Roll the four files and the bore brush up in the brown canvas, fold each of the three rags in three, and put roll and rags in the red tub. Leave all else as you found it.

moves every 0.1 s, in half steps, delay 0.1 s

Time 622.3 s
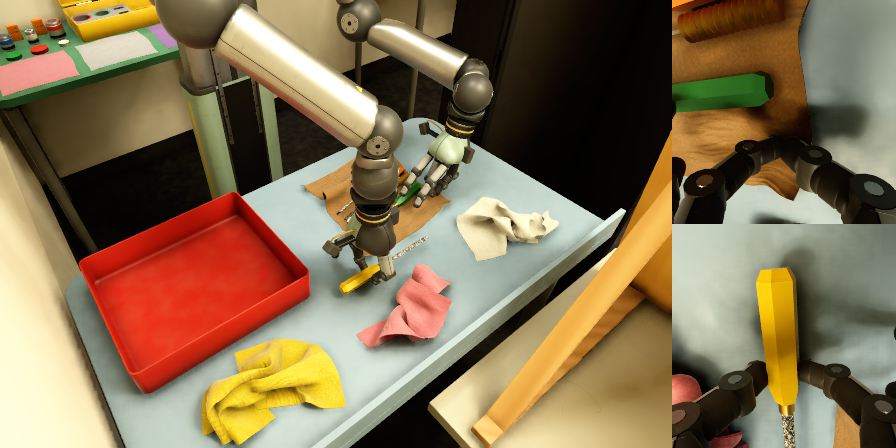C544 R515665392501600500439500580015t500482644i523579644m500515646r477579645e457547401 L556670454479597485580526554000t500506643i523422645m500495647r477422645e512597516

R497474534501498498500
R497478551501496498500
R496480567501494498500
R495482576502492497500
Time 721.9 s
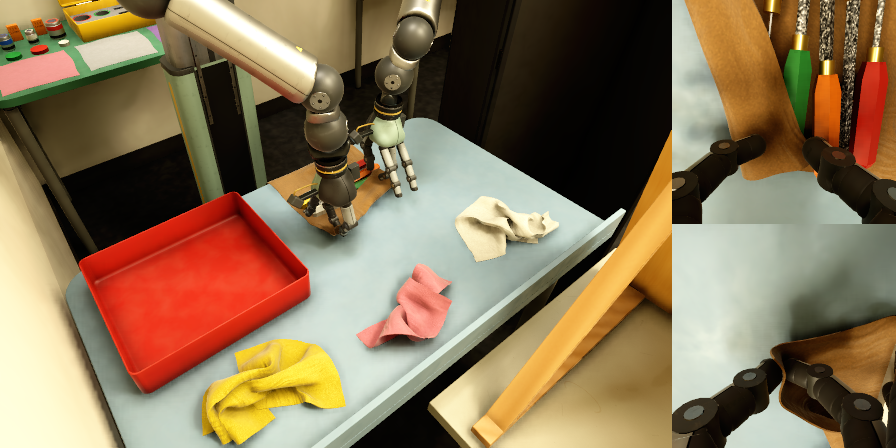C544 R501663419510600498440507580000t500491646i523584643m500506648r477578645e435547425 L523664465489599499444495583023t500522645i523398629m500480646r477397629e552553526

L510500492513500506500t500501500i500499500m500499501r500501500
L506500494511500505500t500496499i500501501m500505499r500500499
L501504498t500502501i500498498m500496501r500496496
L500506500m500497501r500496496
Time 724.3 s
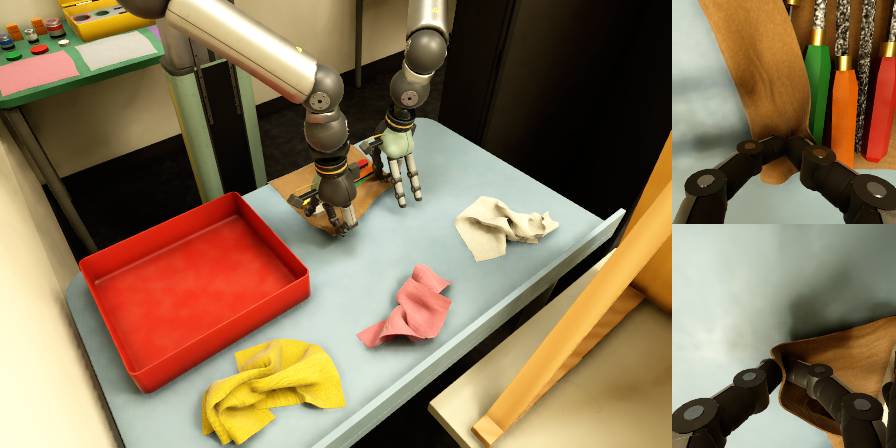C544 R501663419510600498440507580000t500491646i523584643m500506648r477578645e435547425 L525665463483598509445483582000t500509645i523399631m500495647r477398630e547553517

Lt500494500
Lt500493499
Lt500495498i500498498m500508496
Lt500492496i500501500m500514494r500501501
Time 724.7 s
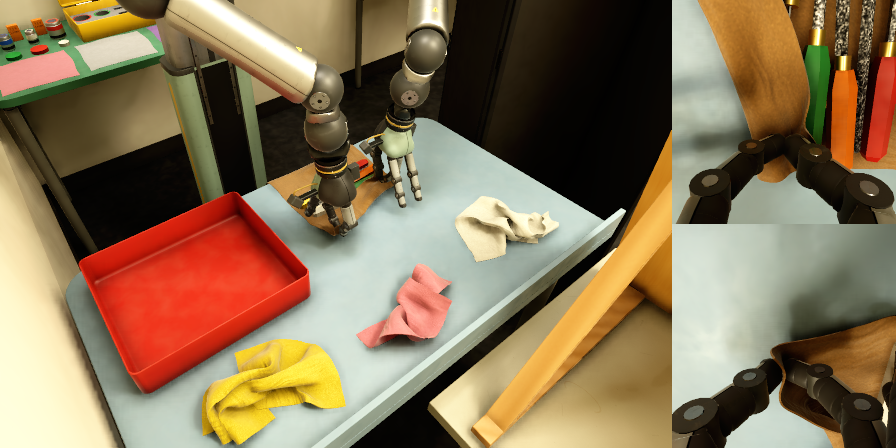C544 R501663419510600498440507580000t500491646i523584643m500506648r477578645e435547425 L525665463483598509445483582000t500508647i523399631m500495649r477398630e547553517

Lt500489494i500504503m500518491r500505504
Li500506505r500508506
Lt500489495i500505504m500518491r500507505
Li500504503r500506505
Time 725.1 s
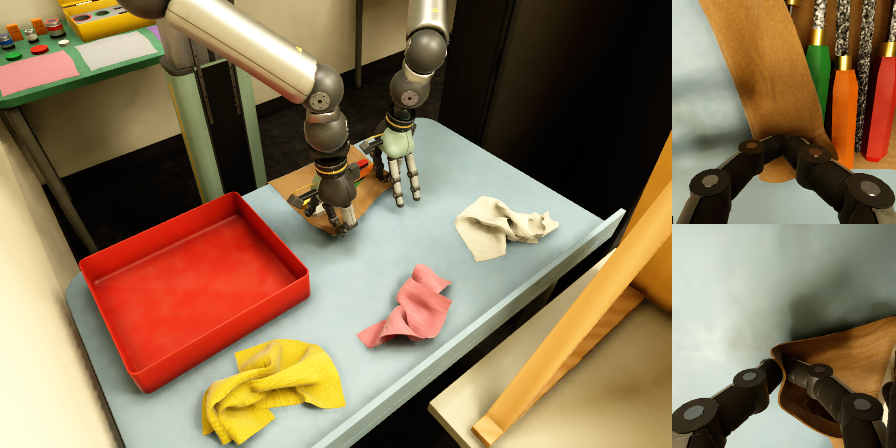C544 R501663419510600498440507580000t500491646i523584643m500506648r477578645e435547425 L525665463483598509445483582000t500507646i523407637m500495648r477405635e547553517

Lr500507504
Li500503502r500507504
Lr500506504
Lr500507504
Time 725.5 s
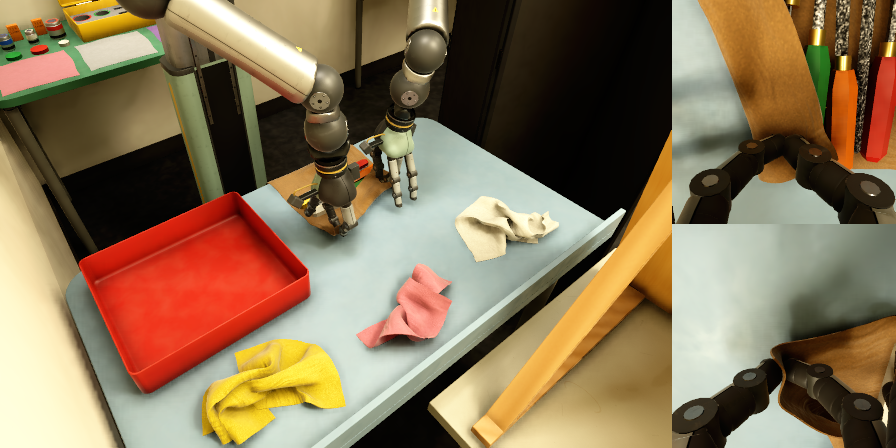C544 R501663419510600498440507580000t500491646i523584643m500506648r477578645e435547425 L525665463483598509445483582000t500507646i523410639m500495648r477412640e547553517

Li500501501r500507504
Lr500504502
L498498503502500501500t500493496i500498498m500512493r500495497
L495498504505500503500t500495498i500492494m500507496r500487492
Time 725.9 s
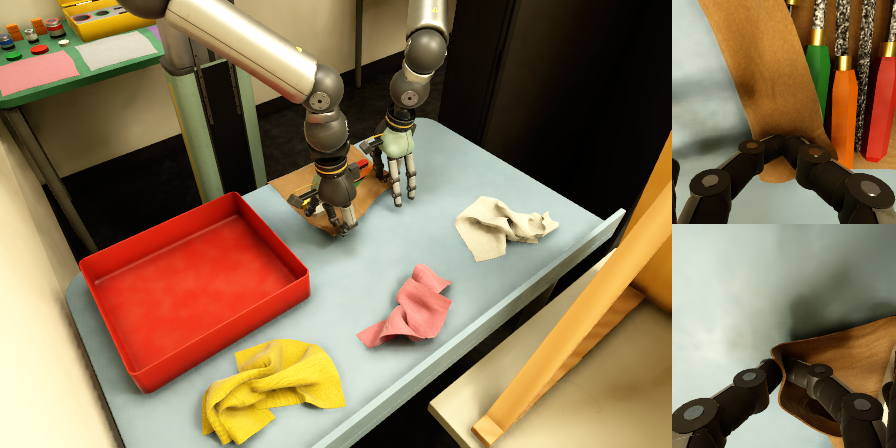C544 R501663419510600498440507580000t500491646i523584643m500506648r477578645e435547425 L525665463483598509445483582000t500507646i523411640m500495648r477419644e547553517

L495498504508502506500t500501499m500498498r500487491
L495498504510502507500t500499499i500485488m500501498r500487491
L496496507508500506500t500502499m500498498r500489491
L494496506507500504500t500501500i500492493m500500499
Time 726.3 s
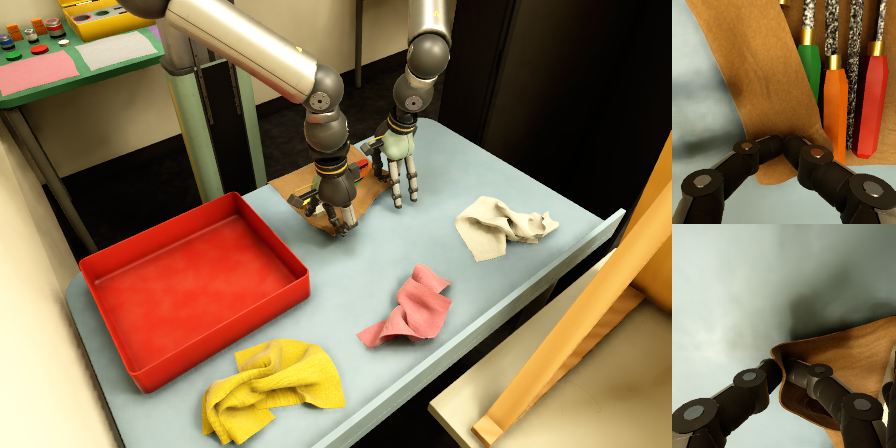C544 R501663419510600498440507580000t500491646i523584643m500506648r477578645e435547425 L524665464478596515447476581000t500508645i523402634m500493647r477403634e544553513

L496496507t500504500m500497500
L494496506t500502500m500499500
L496496507t500505500m500496500
L496496507t500501500m500499500
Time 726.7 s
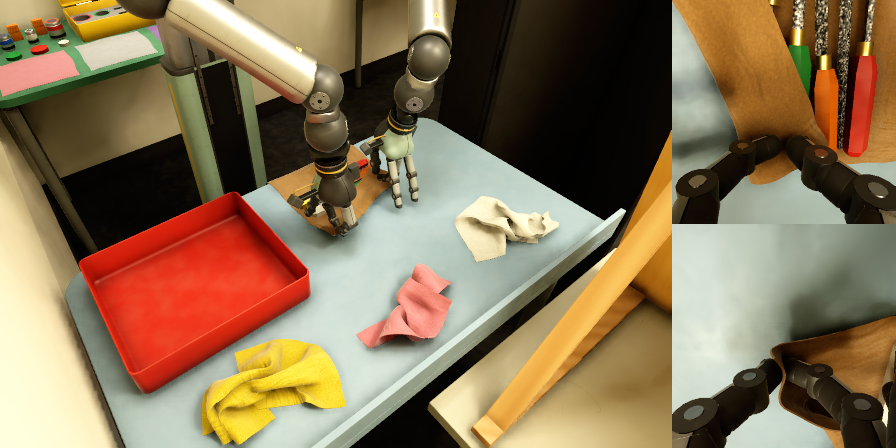C544 R501663419510600498440507580000t500491646i523584643m500506648r477578645e435547424 L523665465477596517447473581002t500511645i523399630m500491647r477398629e543553512

L496496507t500504500m500496500
L496498507t500501500m500499500
L496498507t500505500m500495500
Lt500501500m500499500
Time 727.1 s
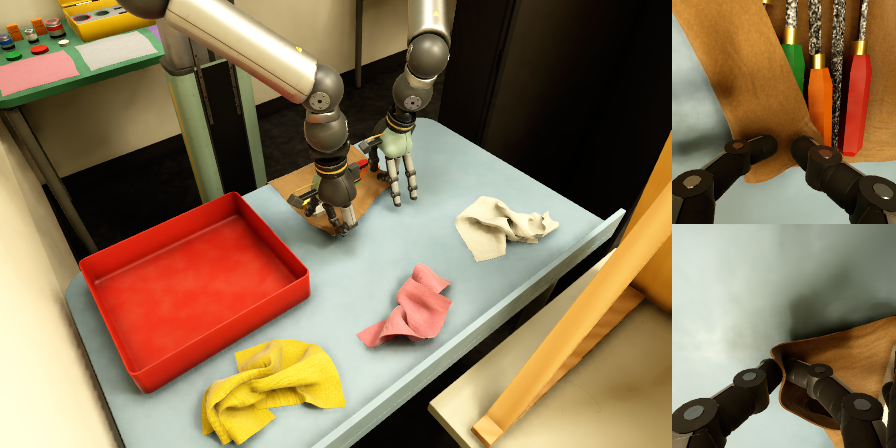C544 R501663419510600498440507580000t500491646i523584643m500506648r477578645e434547424 L523665466477596517447473580008t500514645i523399630m500488647r477398629e544553513

L494498506t500504500m500496500
L494498506t500501500m500499500
L496498507497500498500t500505500m500496500
L496498507t500501500m500499500
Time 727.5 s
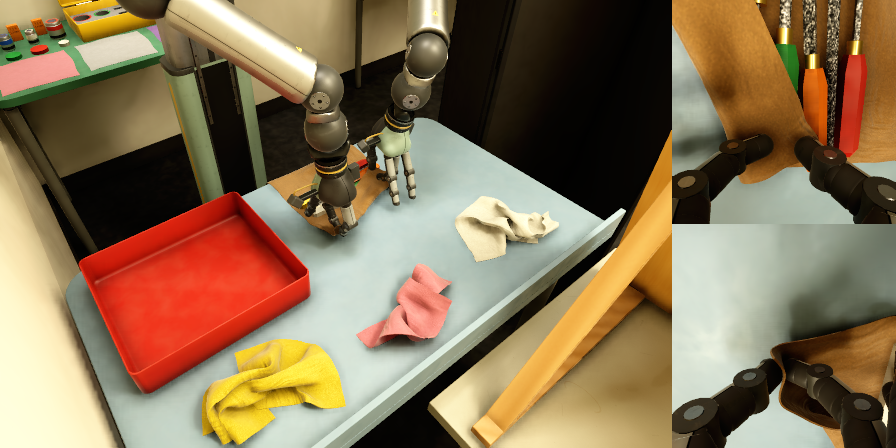C544 R501663419510600498440507580000t500491646i523584643m500506648r477578645e434547424 L522664466477596517447473581014t500517645i523399630m500485647r477398629e545553514

L496498507497500498500t500504500m500496500
L494498506495500497500t500501500m500499500
L495498504493500496500t500504500m500496500
L497498505493498496500t500507500m500493500
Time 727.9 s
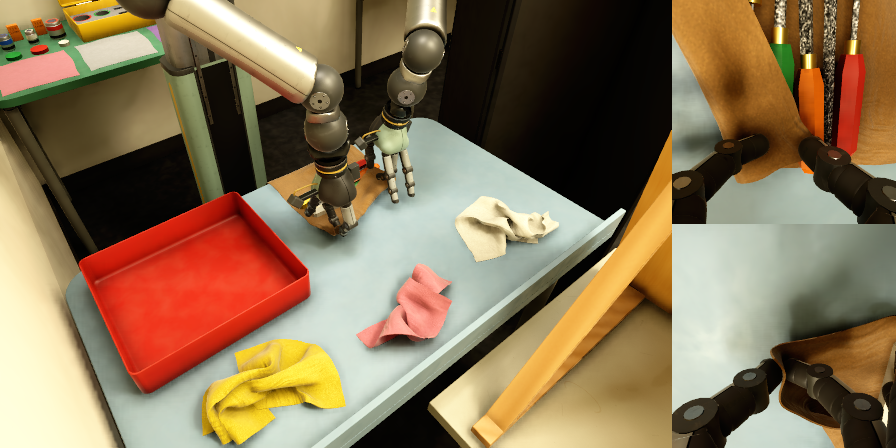C544 R501663419510600498440507580000t500491646i523584643m500506648r477578645e435547425 L522664467479597513447477581020t500519645i523399630m500482647r477398629e547553517

L498498503494498494500t500510500m500490500
L496500502493500493500t500510500m500490500
L498500503490500493500
L498502503490498493500
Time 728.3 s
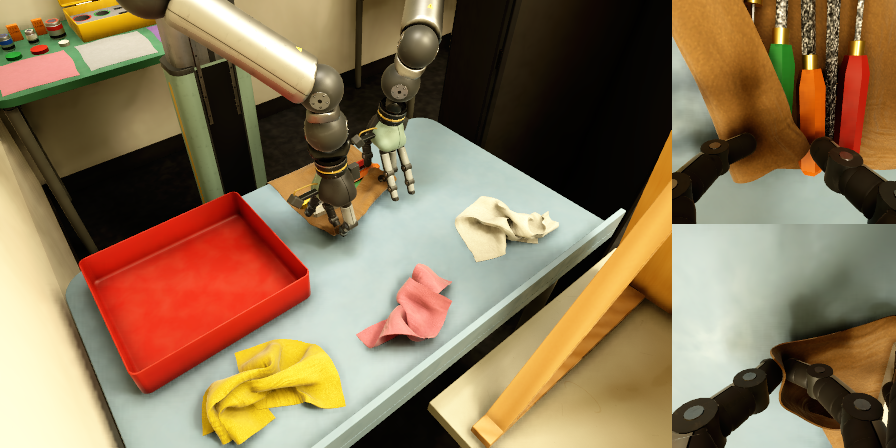C544 R501663419510600498440507580000t500491646i523584643m500506648r477578645e435547425 L521665468483598509445483582037t500527645i523399630m500473647r477398629e549553521

L496500502492498494500
L496500502493500496500
hold
hold
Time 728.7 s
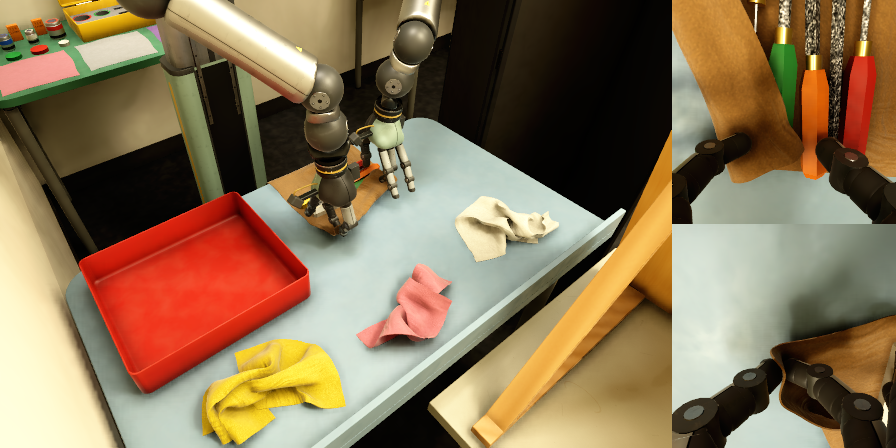C544 R501663419510600498440507580000t500491646i523584643m500506648r477578645e435547425 L521665468487599503444491582044t500531645i523399630m500470647r477398629e551554525

hold
hold
R495492504 L499494502498500499500m500501500
R494484506503500499500 L497490501496498499500t500499500i500499499
R492476504 L496486499491498499500i500498498
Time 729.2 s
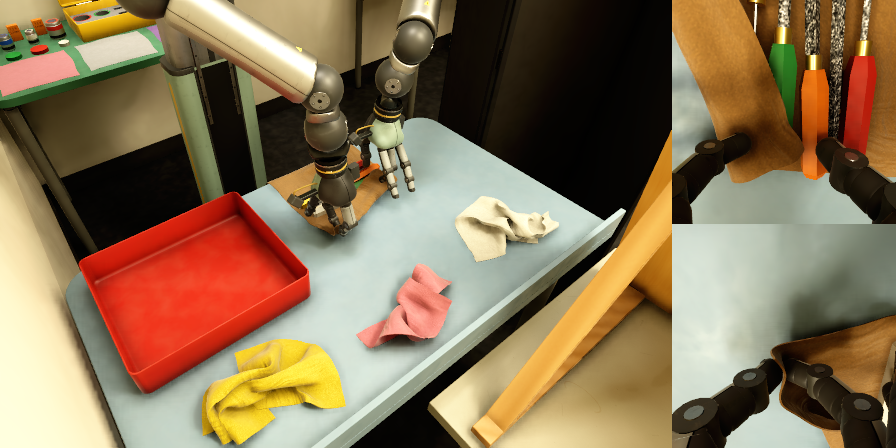C544 R501663419510600498440507580000t500491646i523584643m500506648r477578645e434546424 L521665468488599502444491583044t500531645i523399630m500470647r477398629e551554525

R490472508506500499500 L494482501489500498500t500498500i500499499m500502500
R489470509506500499500 L494482501489500498500t500496499m500506499r500501501e515488517
R487472508506500499500 L494484498488498499500t500498500i500498498m500502500r500500501
R489476509506500499500 L494486498488498499500i500497497
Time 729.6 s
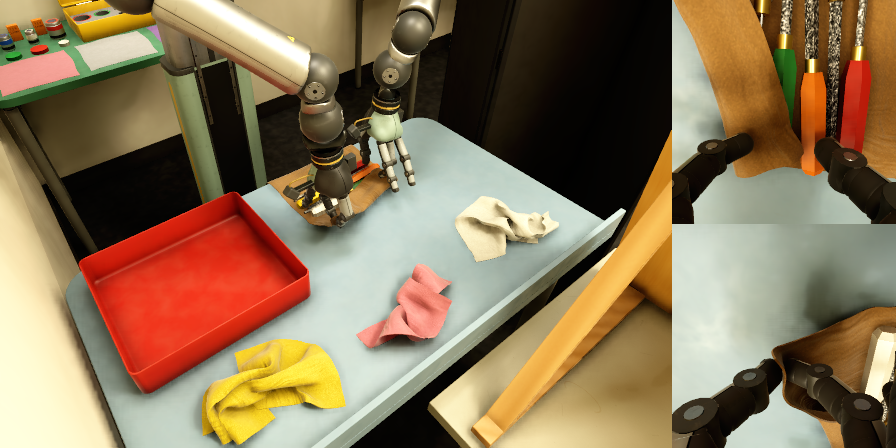C544 R500658420510599501441505580000t500491646i523584643m500506648r477578645e431543420 L521662468488599496443497582041t500530645i523399631m500471647r477398629e554552530

R489478509507500497500 L489490498487498501500i500498498m500500501
R488480514507500497500 L487492494486498503500t500499500i500497497m500501500
R487480513507500497500 L487492491485498504500i500498498
R486480514507498497500 L486492488483498503500i500496497
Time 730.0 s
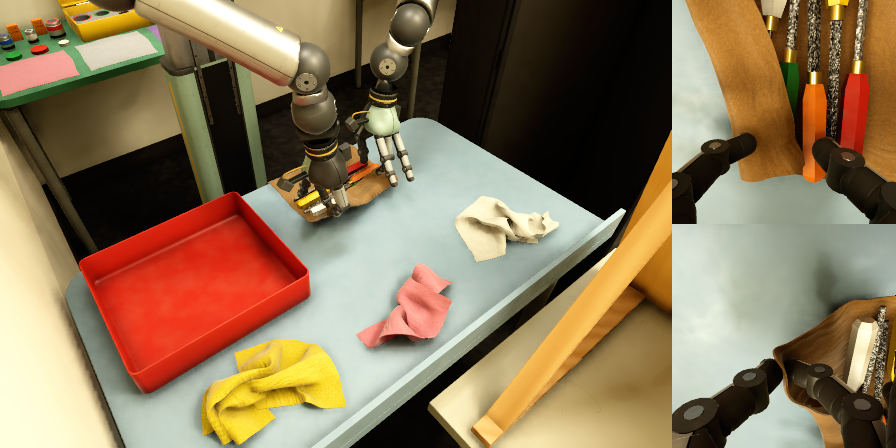C544 R498653423512599506441502580000t500491646i523584643m500506648r477578645e426541417 L519660466488598486442505581037t500529645i523400631m500474647r477398629e557552535

R486482514507498497500 L483494489483498503500t500498500i500498498
R486486514507500497500 L483496489485498504500i500498498
R486486514507500497500 L482496488487498506500t500498500m500501500
R483488515507500497500 L483498486487498506500t500497499i500501500m500505499
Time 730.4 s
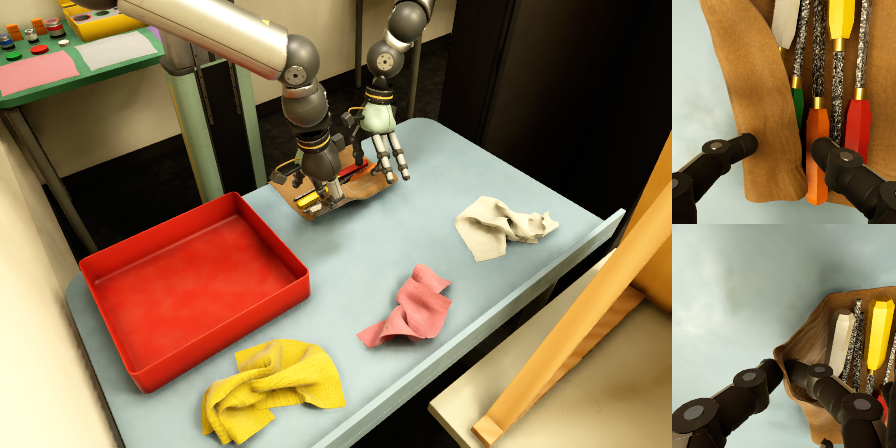C544 R495650426513599510440500580000t500491646i523584643m500506648r477578645e421540414 L516659464486596475441512580036t500528645i523398630m500474647r477398629e557553541

R483488518508500496500 L481502485487498506500t500499500i500499500m500501500
R481490518508500496500 L479504484486498507500t500497499i500499500m500504499
R481492518508498496500 L479504484486498507500t500499500m500500501
R483494515507498497500 L484502487488498504500t500497499i500501501m500504499r500501501
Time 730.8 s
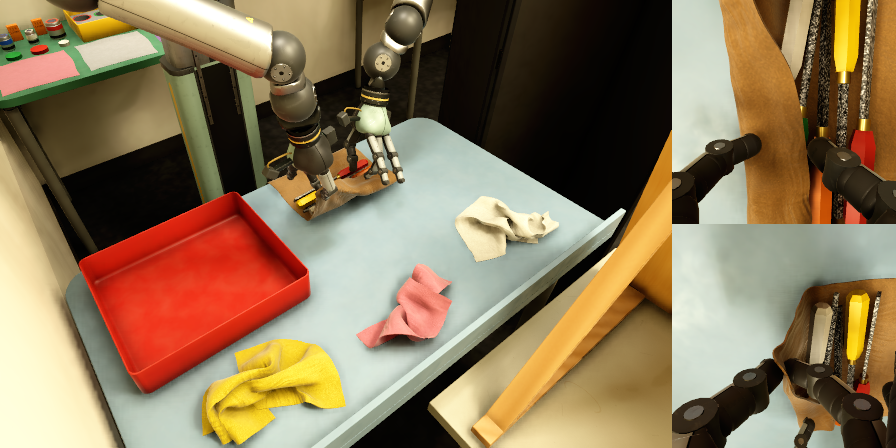C544 R492647430516597516440497580000t500491646i523584643m500506648r477578645e416539412 L512659460481592465439517577031t500525645i523397629m500477646r477398629e557556544

R489494512 L489500491492498502500t500500501i500501501m500499500r500500499
R494496506503500499500 L493500496496498502500i500498498m500499500
Li500498498r500499499
hold
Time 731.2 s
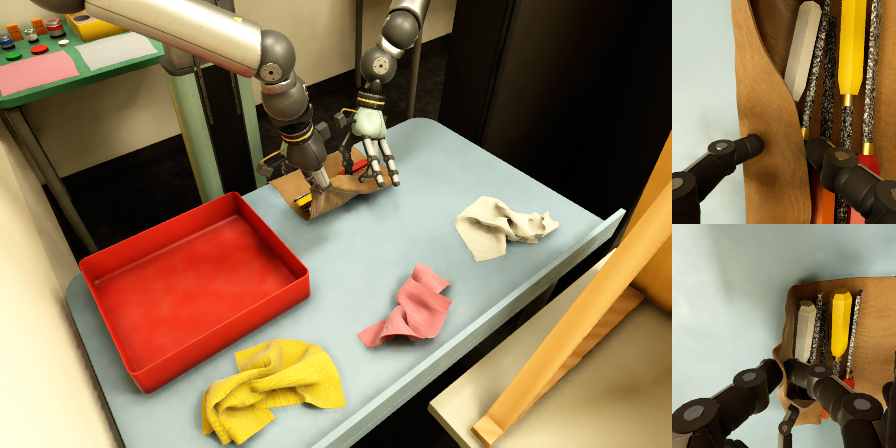C544 R490646432517597519439495579000t500491646i523584643m500506648r477578645e413540411 L510659457480589459437520575028t500524645i523399631m500478646r477399630e556557545

Li500498498
L499498502498500499500
L498500503495498497500
L495504504491496492500
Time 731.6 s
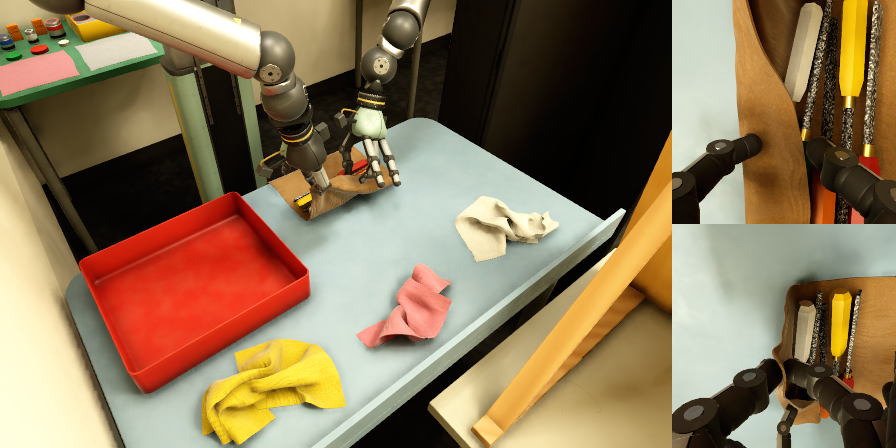C544 R490647432517596520439495579000t500491646i523584643m500506648r477578645e413540411 L510659457479589459437520575030t500525645i523399631m500477646r477397629e556558546

L495508504486492488500e495510511
L495508504483490486500
L495506504486490486500
L494506506491492489500
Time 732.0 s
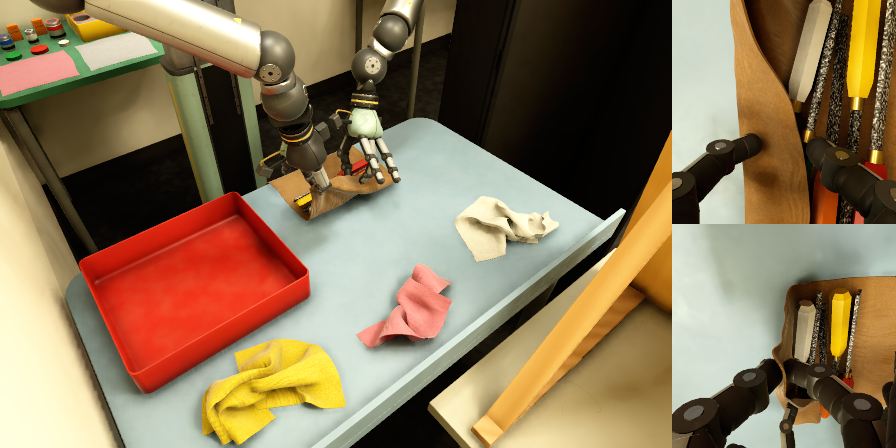C544 R490646432517596520439495579000t500491646i523584643m500506648r477578645e413539411 L509661457489586450435532569030t500525645i523399631m500477646r477397629e555560549

L498500499494496494500
L503500495
L508498488499500497500
L512498486502500497500
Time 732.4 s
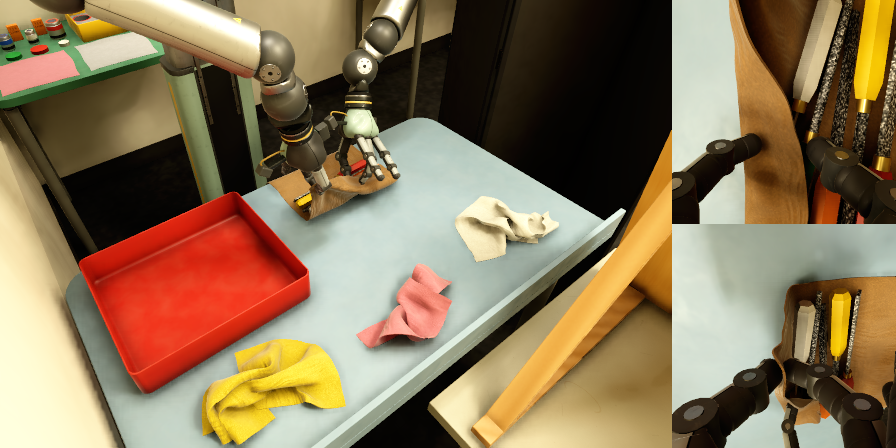C544 R490646432517596520439495579000t500491646i523584643m500506648r477578645e413540411 L510662457495584446435538565030t500525645i523399631m500477646r477397629e554562550

L514498486502500497500
L513498484502500497500
L508498488
L507498490
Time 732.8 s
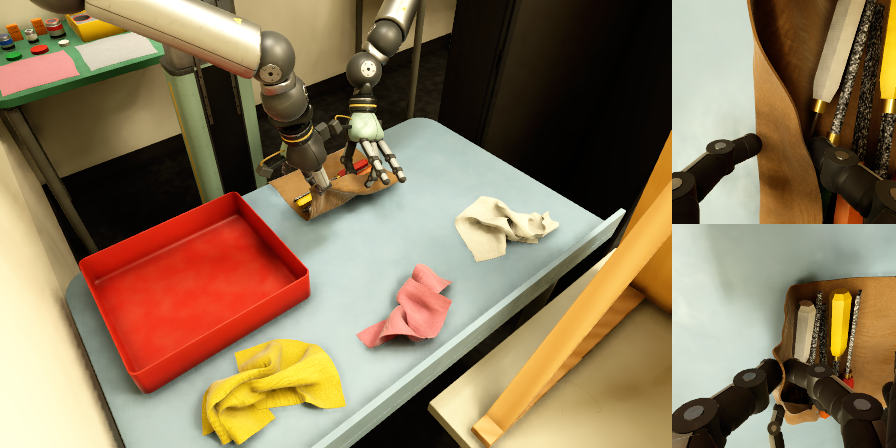C544 R490647432517596520439495579000t500491646i523584643m500506648r477578645e413540411 L513662454497585447436539566030t500525645i523399631m500477646r477397629e554561548

hold
hold
hold
hold
L503498502501500498500
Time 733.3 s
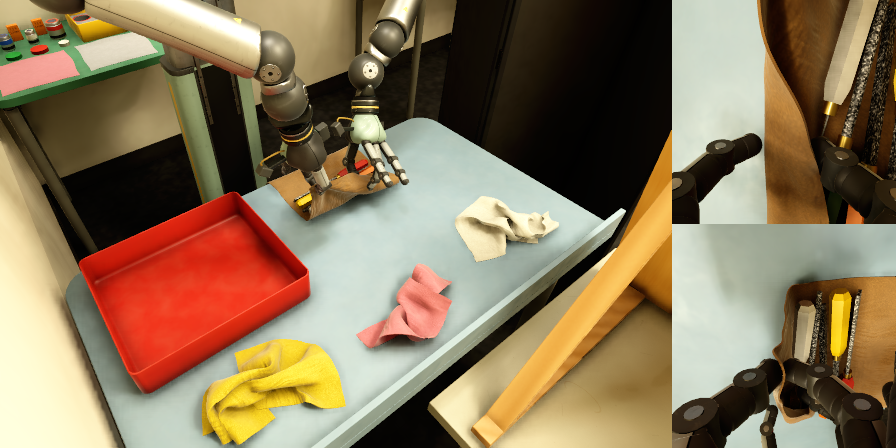C544 R490647432517596520439495579000t500491646i523584643m500506648r477578645e413540411 L514662452497585447436539566030t500525645i523399631m500477646r477397629e554561547

L506498502503500495500
L511496502506500494500
L512496503509502494500
L517496504511502491500
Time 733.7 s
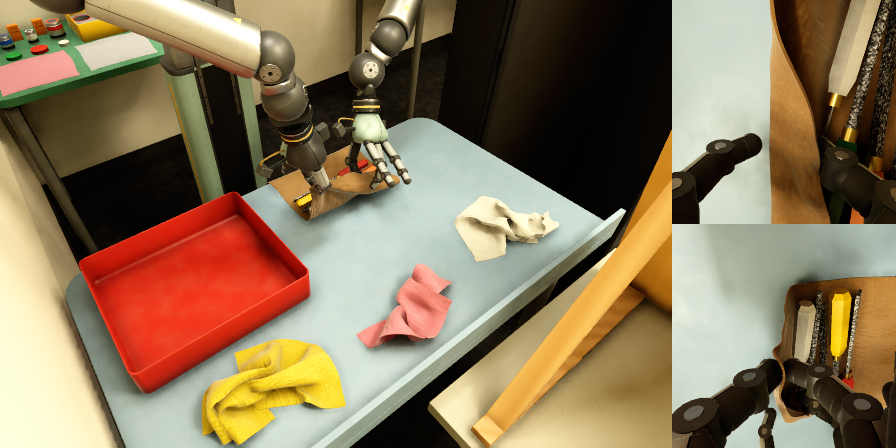C544 R490647432517596520439495579000t500491646i523584643m500506648r477578645e413540411 L516662453499587450437539567030t500525645i523399631m500477646r477397629e554561546

L519496503510500488500
L519496503509500489500
L518498505511500491500e499490476
L516498505512500493500
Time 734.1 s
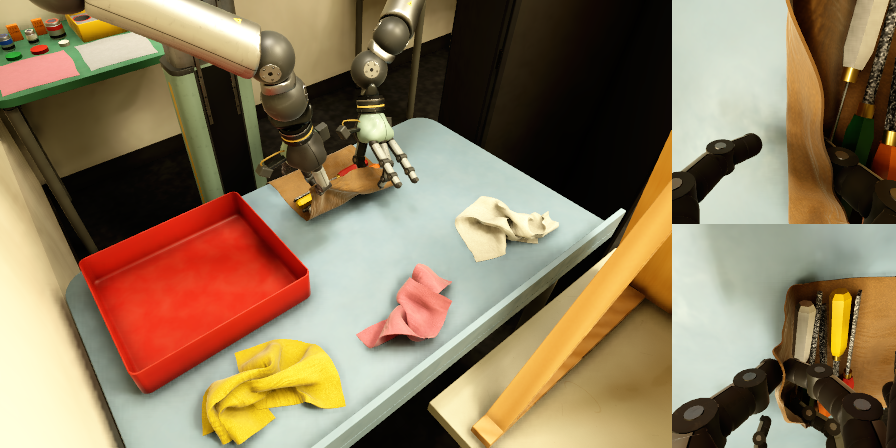C544 R490647432517596520439495579000t500491646i523584643m500506648r477578645e413540411 L520661453506590457440538571030t500525645i523399631m500477646r477397629e554560543

L514498504511502495500
L514498504511502495500
L516498505512500496500
L516498505512500496500
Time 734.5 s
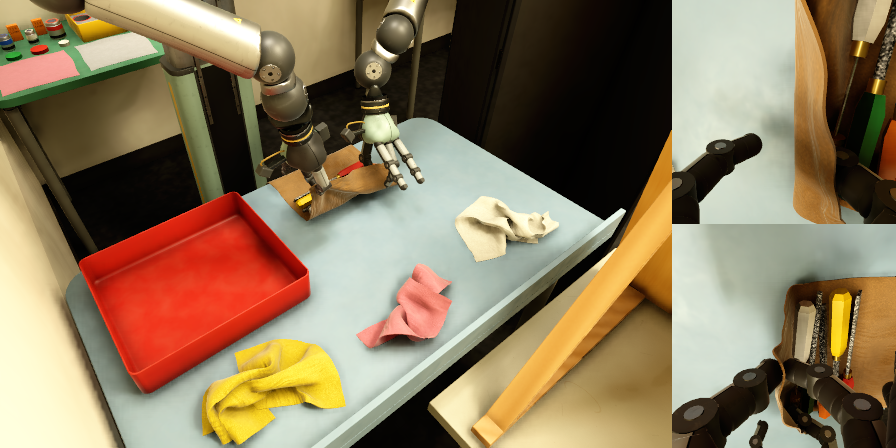C544 R490647432517596520439495579000t500491646i523584643m500506648r477578645e413539411 L524661455509593464443534574030t500525645i523399631m500477646r477397629e554558539

L514496504512502496500
L513498506511500498500
L513498506511500498500
L514498507511500498500
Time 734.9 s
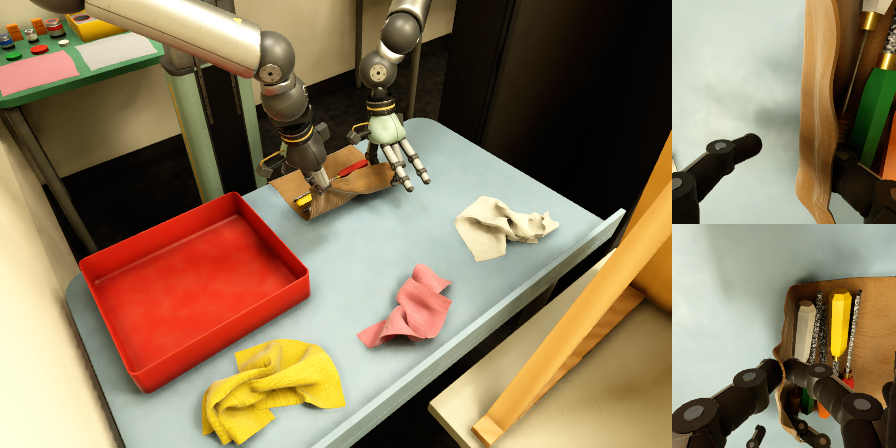C544 R490647432517596520439495579000t500491646i523584643m500506648r477578645e413539411 L527661456511595472443529577030t500525645i523399631m500477646r477397629e553557536

L514496507511500498500
L514496507511500498500
L514496507511500498500
L510496507508500498500
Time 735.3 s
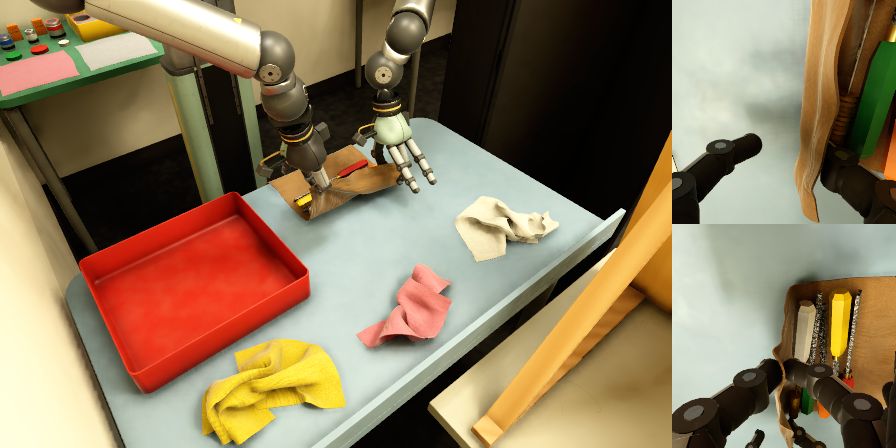C544 R490647432517596520439495579000t500491646i523584643m500506648r477578645e413539411 L530661457512597479444524579030t500525645i523399631m500477646r477397629e553556532

L507498507506500499500
hold
hold
hold
hold
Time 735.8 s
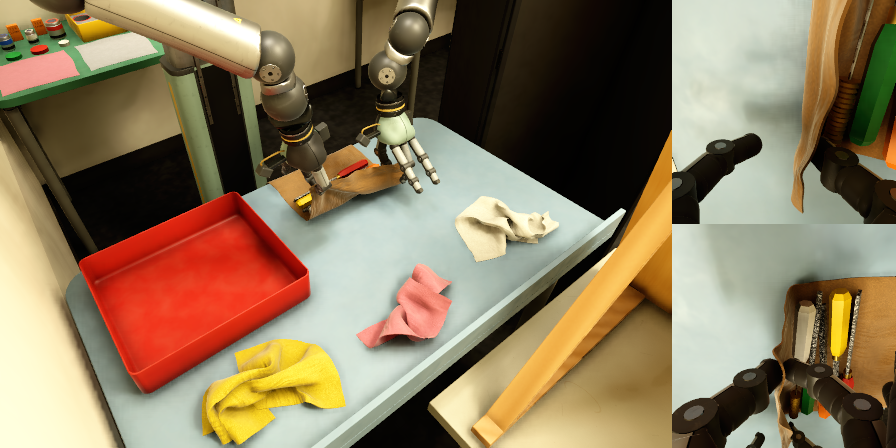C544 R490647432517596520439495579000t500491646i523584643m500506648r477578645e413539411 L532661458513598483444521580030t500525645i523399631m500477646r477397629e552556531

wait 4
L501496503502500501500t500498499i500498498
L501492506503500502500t500495499i500499499m500505499r500502502
L503488507505500503500t500498499i500498498m500501500r500501500
L502488508505500503500t500495500m500504500r500500499
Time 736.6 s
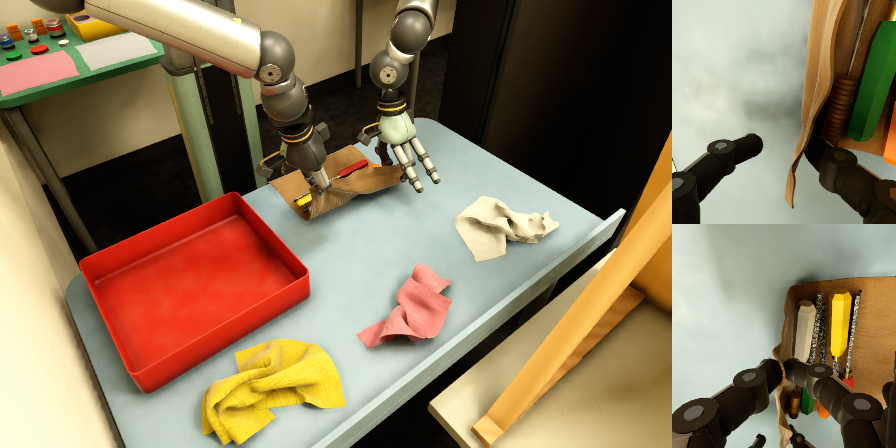C544 R490647432517596520439495579000t500491646i523584643m500506648r477578645e413539411 L533660459512598485444519581026t500523645i523400631m500479646r477398630e553555531

L503488507505500503500t500496500m500504500r500499499
L502490508507500504500t500496500m500504500
L498492506506500506500t500496500m500504500
L497494505505500503500t500496500m500504500
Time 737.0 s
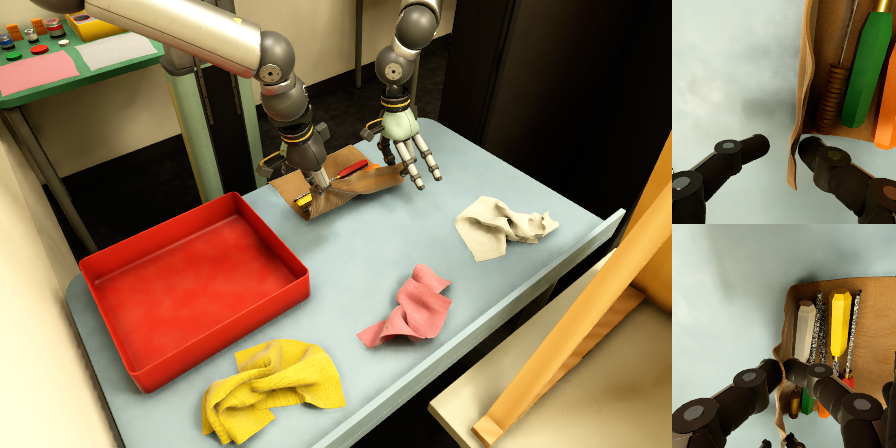C544 R490647432517596520439495579000t500491646i523584643m500506648r477578645e413539411 L533658460509599489444515581019t500519645i523400631m500482646r477397629e553554530

L497496505505500503500t500496500m500504500
L495496504505500503500t500496500m500504500
L495496504t500496500m500504500
L495496504502500501500t500498499i500498498m500502499
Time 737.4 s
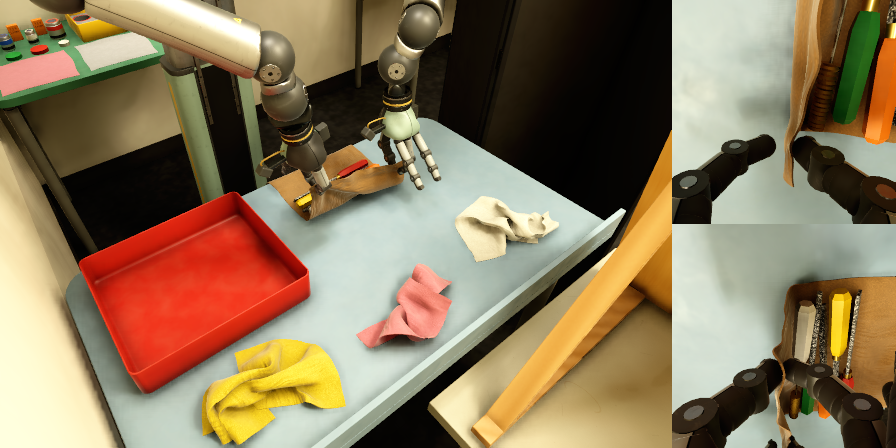C544 R490647432517596520439495579000t500491646i523584643m500506648r477578645e413539411 L533658461506600493443510582009t500514645i523400631m500487646r477397629e553554529

L498498503t500495498i500500499m500507497r500504503
Lt500499500i500497498m500501500r500500501
Lt500499500i500497497m500502500
Lt500497499i500499499m500505498r500503503
Lt500493498i500503503m500510496r500506505
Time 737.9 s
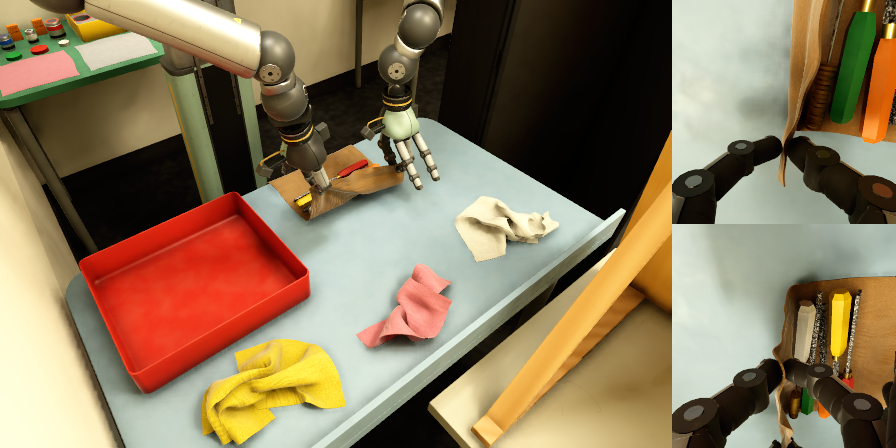C544 R490647432517596520439495579000t500491646i523584643m500506648r477578645e413539411 L533657461505600493443509582003t500511644i523401632m500491645r477399630e553554529

Li500506504
Lt500494498i500506504r500506505
Li500506504m500509497r500507505
Lt500494498i500507504
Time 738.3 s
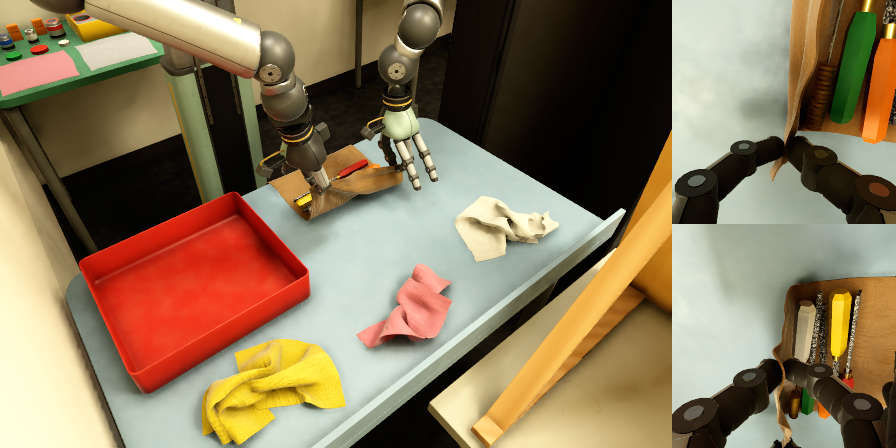C544 R490647432517596520439495579000t500491646i523584643m500506648r477578645e413539411 L533657461506600493443509582000t500510644i523407637m500493645r477404635e553554529

Lt500493497i500507504m500511495r500506504
Lt500488494i500507504m500517491r500506504
Lt500487494i500507504m500518490r500506503
Li500506503r500504502
